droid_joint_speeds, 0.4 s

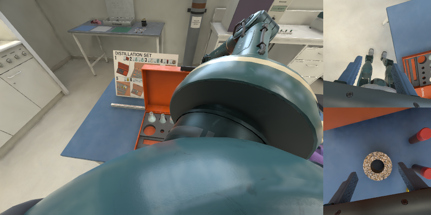R joints -7 100 -53 64 -40 63 10, 170 -668 65, -15 25 -96, 88 47 -2, 83. L joints 126 34 -89 109 -60 99 -103, 360 104 434, 9 1 -100, 0 -100 -1, 60. Torso joints 498. Base. Head -55 50. Camera 74 -63 571, 37 -53 -77, -82 -57 0

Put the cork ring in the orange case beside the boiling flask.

[-0.02, -0.15, 0.05, -0.05, -0.11, -0.06, 0.04, 0.31, 0.00, 0.00, 0.00, 0.00, 0.00, 0.00, 0.00, 0.45, 0.000, 0.000, 0.000, 0.000, 0.00, 0.00]
